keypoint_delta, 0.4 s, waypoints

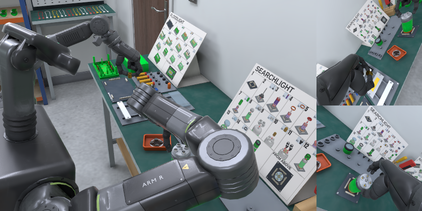R 65 583 713, 5 100 2, 93 -5 35, 58, tips 15 11 124, 24 83 125, 6 83 125, -10 40 66, -21 39 59. L -111 526 1060, 0 100 0, -99 0 14, 4, tips 17 -34 106, 18 -60 108, 6 -45 63, -11 -43 56, -22 -42 51. Base. Camera 1533, 0 53 85, 100 0 0

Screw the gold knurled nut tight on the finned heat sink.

R507468503483496493492504496t500500500i500500500m500500500l500500500 L500500500505500499496500500t501494497i501507496m500500501r500500500l500500500 B500500500
